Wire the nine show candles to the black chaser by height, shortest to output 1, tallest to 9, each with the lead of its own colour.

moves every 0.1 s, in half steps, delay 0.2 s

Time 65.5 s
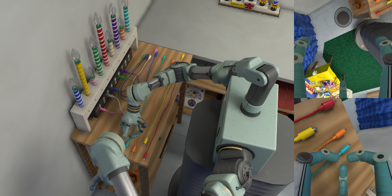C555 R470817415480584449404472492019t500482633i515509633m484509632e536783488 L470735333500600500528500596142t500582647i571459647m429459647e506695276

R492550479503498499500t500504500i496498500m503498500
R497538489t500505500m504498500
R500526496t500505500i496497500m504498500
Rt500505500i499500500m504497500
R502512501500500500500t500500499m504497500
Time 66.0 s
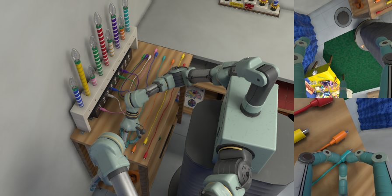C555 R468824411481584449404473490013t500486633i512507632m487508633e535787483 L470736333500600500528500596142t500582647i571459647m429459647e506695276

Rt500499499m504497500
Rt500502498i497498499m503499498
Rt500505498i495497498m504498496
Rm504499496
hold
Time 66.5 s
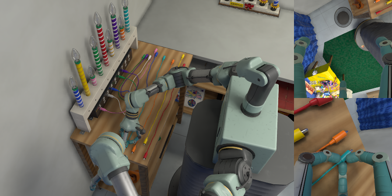C555 R468825411481584449404472490011t500486632i513507632m489506633e535787483 L470736333500600500528500596142t500582647i571459647m429459647e506695276

Rt500504498i497498500
Rm504497497
R503504499
R503492499500502500500
R503476502500510500500i499499502
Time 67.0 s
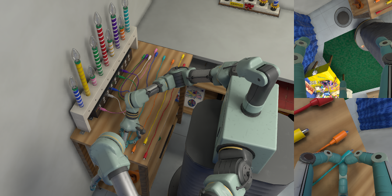C555 R468825411481584449404473490009t500487633i511506629m489506632e535787483 L470735333500600500528500596142t500582647i571459647m429459647e506695276

R506454506497526501500
R509438520495544504500t500503498i498499500m505497497
R515430540494558506500t500504498i497499499m505496496
R518432566492566505500i496498498m506496496e543488560
R522442597492568505500t500505497i495497497e558488570
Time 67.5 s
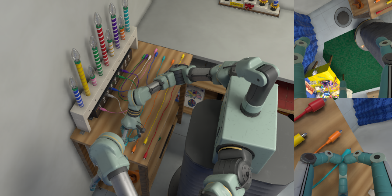C555 R468818413473583452404472504006t500489632i510505631m491506632e535785485 L470736333500600500528500596142t500582647i571459647m429459647e506695276

R525454622492570505500t500506496i495497496m507496495e572490576
R525468644494568506500t500506497
R525478655495566508500m507495495
R524488661496562507500
R520498664497560508500
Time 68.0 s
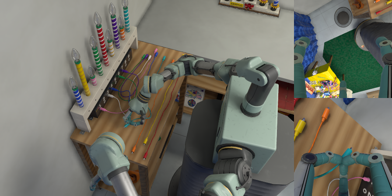C555 R471808434451580465417470547002t500491632i506504629m492506632e546783499 L470736333500600500528500596142t500582647i571459647m429459647e506695276

R513506664497558508500
R506514662497558508500
R499522663499560509500
R491528657500564507500
R478536644502568508500
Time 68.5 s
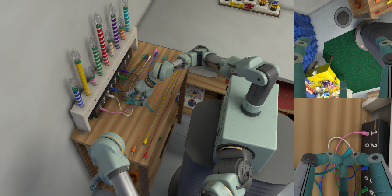C555 R474808466437577486444468576002t500491632i506504629m492507632e565781512 L470735333500600500528500596142t500582647i571459647m429459647e506695276

R466540625502570508500
R457542598502570508500t500506496i496497498m508493494
R452538572502562508500i495497497m509493493
R453532548503544507500t500508495i494496496m510492492
R460522529502526504500
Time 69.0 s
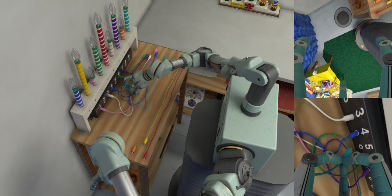C555 R468815492434574515484466593002t500491632i506504629m492506632e571784512 L470735333500600500528500596142t500582647i571459647m429459647e506695276

R474514515t500507495i495497497m509493493
R487506506t500506496i497498498m507494494
hold
R500502500
hold
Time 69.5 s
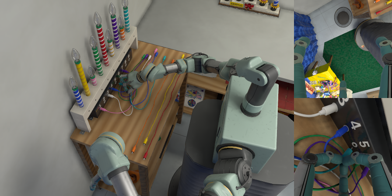C555 R462818498436572526499465594001t500491632i506503629m492506633e565788506 L470735333500600500528500596142t500582647i571459647m429459647e506695276

hold
hold
hold
hold
R501502498
hold
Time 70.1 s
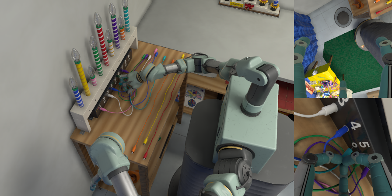C555 R461818497436572526499465594001t500491632i506503629m492506633e564788506 L470735333500600500528500596142t500582647i571459647m429459647e506695276

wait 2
R494502501498510499500
R487504506499518497500
R480504506499518497500
R479502508499512497500
R477500509
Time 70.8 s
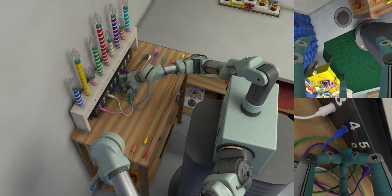C555 R460819498438573529503465594001t500491632i506503629m492506633e563789504 L470735333500600500528500596142t500582647i571459647m429459647e506695276

R477500514
R475500513
R474498515t500507496i496497498m509493494
R480500513t500508495i495497497m510493492
Ri494496496m511492491
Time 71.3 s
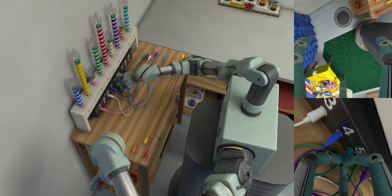C555 R456819499440574531506466594001t500491632i506503629m492506633e558789502 L470735333500600500528500596142t500582647i571459647m429459647e506695276

R485500512t500509495
hold
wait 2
R495500504t500508496i496498497m511493492
R504500500t500502498i502501500m504497495
R508500498t500495500i508504503m497501499
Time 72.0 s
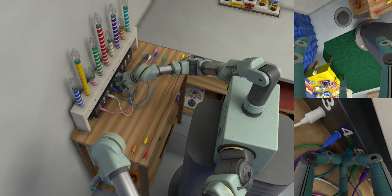C555 R456819500440574531506466594002t500490632i505503629m491506633e557789501 L470735333500600500528500596142t500582647i571459647m429459647e506695276

R510496495500498500500t500492501i510506504m494503500
R522484483500492500500t500492501i511506504m494503500
R537470467499482497500m495503501
R552454436498462496500t500497500i503501501m498501500
R560446405497442493500
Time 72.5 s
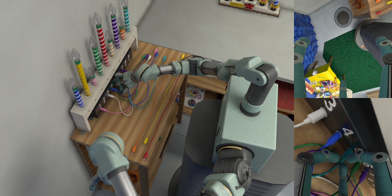C555 R457817499439574530504466594018t500483632i514508632m486508632e558789502 L469736333500600500528500596142t500582647i571459647m429459647e506695276

R561448373498428492500t500500501i499499500e525466539
R559456353498424492500t500501500e506468528
R552464339500424493500i499500500
R547474331500428493500
R542482328500430493500
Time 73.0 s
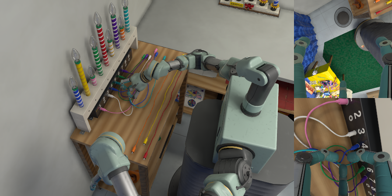C555 R468808478436576505467467589020t500482633i516509633m485509632e564784508 L470735333500600500528500596142t500582647i571459647m429459647e506695276

R538488328501432491500
R534498325503430492500
R530506325503430492500
R526518327504426493500
R523528332504422493500e426520423
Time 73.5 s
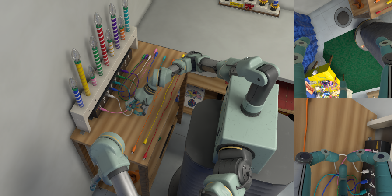C555 R475805444444580477429469564020t500482632i515509633m485509632e555783505 L470735333500600500528500596142t500582647i571459647m429459647e506695276

R517542353504418493500
R511554377504420493500
R506554416503434495500
R501548449502454497500
R502532475503472499500
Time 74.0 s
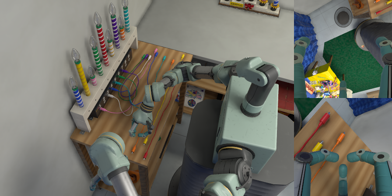C555 R479812414466583456406472519020t500482632i515509633m485509632e542787492 L470736333500600500528500596142t500582647i571459647m429459647e506695276

hold
R502508497
hold
hold
hold
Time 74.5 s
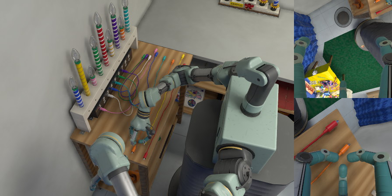C555 R479817409475584452404472503020t500482632i515509633m485509632e539788487 L470735333500600500528500596142t500582647i571459647m429459647e506695276

R495518490498496499500
R487534480498492499500
R484548476498490499500
R488550481t500504500i496498500m503498500
R495538490t500505500m504497500
R499524497i496497500
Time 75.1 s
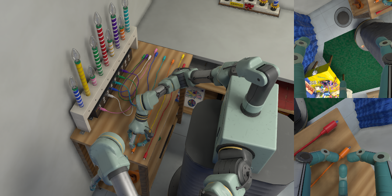C555 R477822406477584450404473499020t500482632i515509633m485509632e539790484 L470736333500600500528500596142t500582647i571459647m429459647e506695276

Rt500504500i496497500m504498500
Rt500499500i500500501m504498500
R502512501m504498500
Rt500502498i497498498m502499498
Rt500504498i494497497m504498496
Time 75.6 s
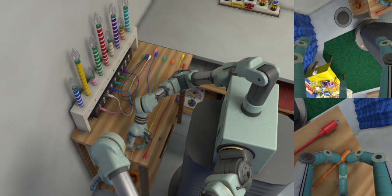C555 R477824405477583450404473498012t500486633i513508633m489506633e539792482 L470735333500600500528500596142t500582647i571459647m429459647e506695276

hold
hold
Ri497498500
R503504502m504497497
R503490502500502500500i499500502e497498498
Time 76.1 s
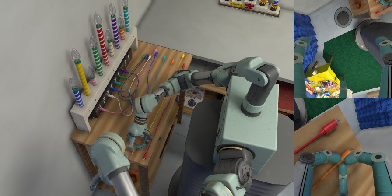C555 R477825405477583450404473498009t500487632i510506629m490506632e539792482 L470735333500600500528500596142t500582647i571459647m429459647e506695276

R503472502500510500500
R503450507497528501500t500503498
R502434515495546504500t500504498i498499500m503497498
R501430532494560506500i497498498
R499434551494566506500t500504498i496497497m504496498
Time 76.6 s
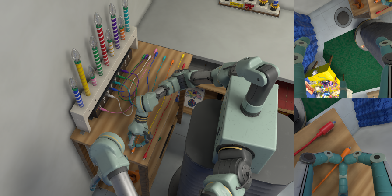C555 R477820406474583451404473506006t500488632i510506631m491505631e539792482 L469736333500600500528500596142t500582647i571459647m429459647e506695276

R494442574493570507500t500504497i495497496m505496496
R487456596493572507500t500505498i496497498m506496496e529492540
R482470614493572507500e538498541
R476484629495572508500m506496495
R466498640496572510500t500505497i497498499m507495495
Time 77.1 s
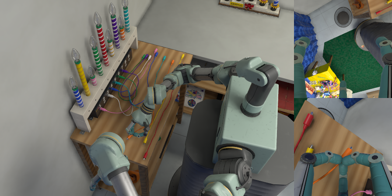C555 R474809418451580465417470547002t500490632i506503629m492505632e542789489 L470735333500600500528500596142t500582647i571459647m429459647e506695276

R458512641497572508500
R449522641499572509500
R446532631499572509500
R438538617501572510500t500506496i496498497m508494494
R435542599501572510500t500507496i495497497m509494493
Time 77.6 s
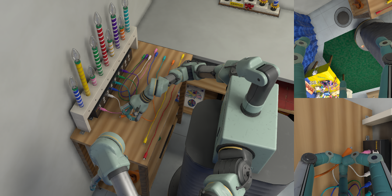C555 R466809445436577491450468581002t500490632i506503629m492506632e550790495 L470735333500600500528500596142t500582647i571459647m429459647e506695276

R432544578502570508500t500508495i494497496m510493492
R437540559502560508500i493496496m511493492
R444532540503542507500t500508494
R458524526502524504500
R474514512
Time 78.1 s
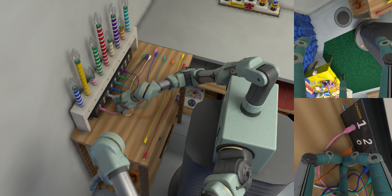C555 R453816463435573521492467594001t500490633i505503630m492506633e549795488 L470736333500600500528500596142t500582647i571459647m429459647e506695276

Rt500506496i496498498m508494494
hold
hold
R502500501
hold
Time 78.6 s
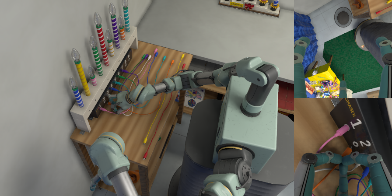C555 R449819466436572526500466594001t500490633i505503630m492506633e545796484 L470735333500600500528500596142t500582647i571459647m429459647e506695276

R502500501
hold
R502500501
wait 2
R492500505499514497500e477492483
R484498507497526493500
R477498507497526493500
R479500508
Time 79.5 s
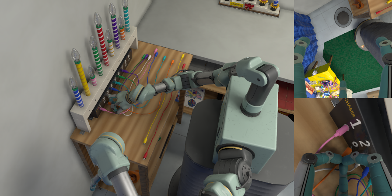C555 R449819466436572527500466594001t500490633i505503630m492506633e545795484 L470735333500600500528500596142t500582647i571459647m429459647e506695276

R479500511
R477500514
R475498517t500507495i495497497m509494493
R474500519t500508495i494497496m510493492
R477500518t500509494i493497495m511493491
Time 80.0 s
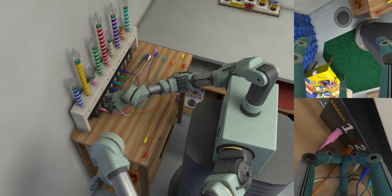C555 R445818467442575532510467594001t500490633i505503630m492505633e539794479 L470735333500600500528500596142t500582647i571459647m429459647e506695276

R483500515t500510494i493496495m512493490
hold
hold
hold
R495500508t500508496i496497497m511493492
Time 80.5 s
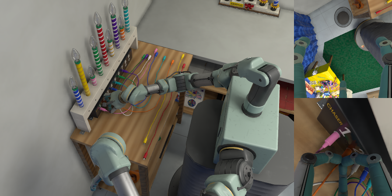C555 R443818468442575532509467594001t500490632i504503629m491505633e538793479 L470735333500600500528500596142t500582647i571459647m429459647e506695276

R503500502500502500500t500502498i502501500m505497495
R507500500t500495500i509505503m498502498
R512496496500500500500t500493500i511506503m495503499
R525486487500492500500t500492501i511506504m494504500e509502513
R541472476498484499500t500496501e518502523
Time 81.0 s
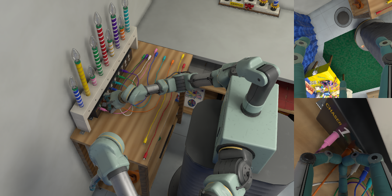C555 R443818468442575532510467594006t500488631i507504629m490506632e538793479 L469736333500600500528500596142t500582647i571459647m429459647e506695276

R562458458499462497500i503501501m498501500
R580450437499442494500
R594450415499426494500i499500500
R601454396498418492500e535488553
R603462381500416493500e524486544
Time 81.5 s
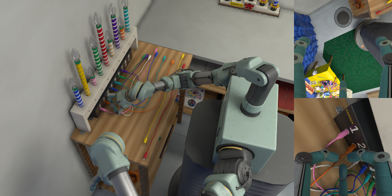C555 R452812461438576520490467594020t500482633i516509633m485509632e542794484 L470735333500600500528500596142t500582647i571459647m429459647e506695276

R604472372501416491500
R603480366501418491500
R601488363501418491500
R597498360503416492500
R592510362502414494500
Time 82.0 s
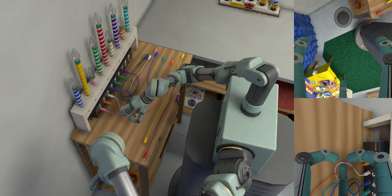C555 R471805437440579486441469575019t500482633i515509633m485509632e547792491 L470736333500600500528500596142t500582647i571459647m429459647e506695276

R582522370503412495500e484512469
R572532382504414493500e484516462
R557544401504416493500
R543552421503420495500
R527552446502436497500
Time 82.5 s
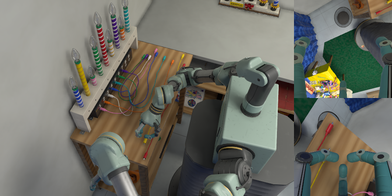C555 R488808410460582459409471530019t500482633i515509633m485509632e545793487 L470735333500600500528500596142t500582647i571459647m429459647e506695276

R516546467501454498500
R508532484
R504518493500486500500
hold
hold
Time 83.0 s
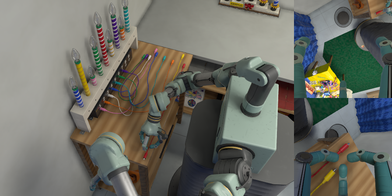C555 R493816401478584449404473496019t500482633i515509633m485509632e544796482 L470736333500600500528500596142t500582647i571459647m429459647e506695276

hold
hold
R496518488502500501500
R492536476
R491550473503500499500e506530461
R492550479t500504500i497498500m503498500
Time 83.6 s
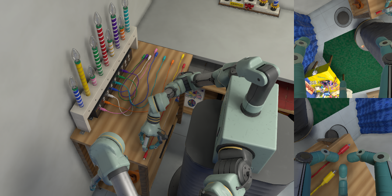C555 R492818400479584449404473494019t500482633i515509633m485509632e544796482 L470735333500600500528500596142t500582647i571459647m429459647e506695276

R497540489t500505500i496497500m504498500
Rt500505500i496497500
Rt500505500i498499500m504498500
R502512501t500499500i500500501m504498501
Rm504497500
